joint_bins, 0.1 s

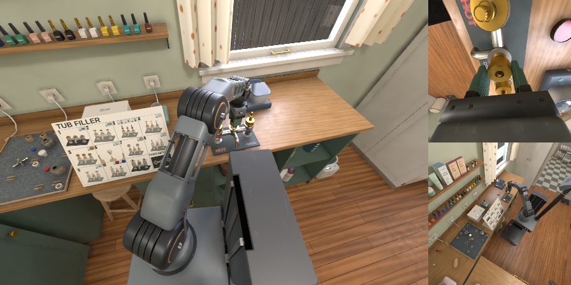R joints 119 49 69 0 63 -132, -219 -501 149, 0 0 -100, 22 -98 0, 43. Torso joints 579. Base. Head -95 52. Camera -67 91 739, -5 -61 -79, -100 9 0

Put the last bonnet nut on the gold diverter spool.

128 128 128 128 128 123 90 128 128 128 128 128 128
